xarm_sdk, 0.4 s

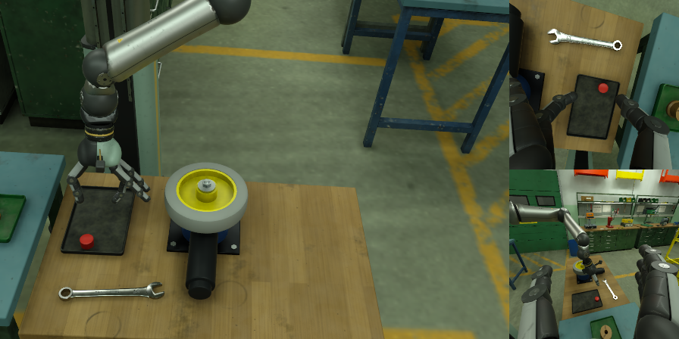R 559 -124 552, 2 100 -7, 100 -1 8, 126, tips 0 -75 145, 23 74 147, 0 74 147, -23 74 147. L 576 232 173, 31 3 -95, 34 -94 8, 58, tips 0 43 145, 23 -102 129, 0 -33 146, -23 -103 129. Camera 1364 672 1108, -72 -9 -69, -21 97 9
right.set_servo_cartesian([558.8, -124.2, 552.5, 130.8, -83.8, 138.2])
right.set_gripper_position(850)
right.move_thumb(0.0, -75.3, 145.1)
right.move_index(23.0, 73.6, 146.7)
right.move_middle(0.0, 73.6, 146.7)
right.move_ring(-23.0, 73.6, 146.7)
left.set_servo_cartesian([576.1, 231.9, 173.5, 175.2, -17.8, 21.6])
left.set_gripper_position(392)
left.move_thumb(0.0, 42.9, 145.3)
left.move_index(23.0, -102.3, 129.5)
left.move_middle(0.0, -33.0, 146.5)
left.move_ring(-23.0, -102.7, 128.9)

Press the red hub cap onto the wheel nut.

right.set_servo_cartesian([559.1, -125.2, 551.4, 130.7, -83.8, 138.3])
left.set_servo_cartesian([595.3, 199.1, 106.4, 184.8, -19.9, 9.1])
left.set_gripper_position(209)
left.move_thumb(0.0, 27.0, 143.3)
left.move_index(23.0, -100.3, 131.5)
left.move_middle(0.0, -11.1, 141.5)
left.move_ring(-23.0, -98.7, 132.9)
